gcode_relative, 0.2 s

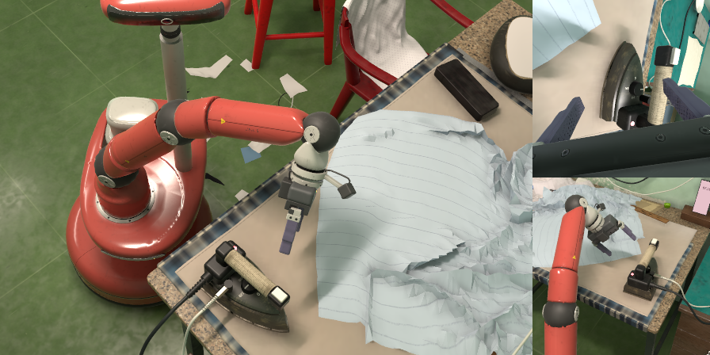R 383 442 913, 62 -17 -76, 74 -20 64, 110. Camera 976 357 2134, -51 2 -86, -4 100 5

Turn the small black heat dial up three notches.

M2
